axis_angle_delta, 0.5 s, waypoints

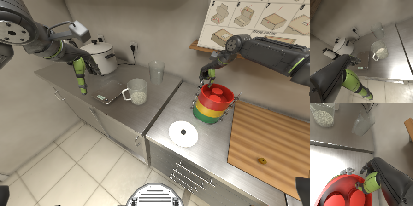R 599 -279 182, -24 -12 -96, 86 44 -26, 15, tips 15 26 125, 15 68 125, 6 43 73, -10 41 64, -22 40 58. L 433 231 317, 0 0 -100, -100 0 0, 96, tips 15 12 123, 21 -106 124, 4 -106 125, -13 -107 122, -28 -104 102. Base. Head 0 46. Camera 111 6 540, 69 0 -72, 0 -100 0

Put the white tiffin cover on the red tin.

right position: -2.5 4.7 5.3; rotation: 0.27 -0.57 0.78 4.7; gripper: 1.5; thumb: 0.0 0.0 0.0; index: 0.0 -0.1 0.0; middle: 0.0 0.0 0.1; ring: 0.0 0.0 0.2; little: 0.1 0.0 0.1
left position: 0.0 0.0 0.0; rotation: 0.28 -0.94 0.17 0.1
base: 0.0 0.0 0.0
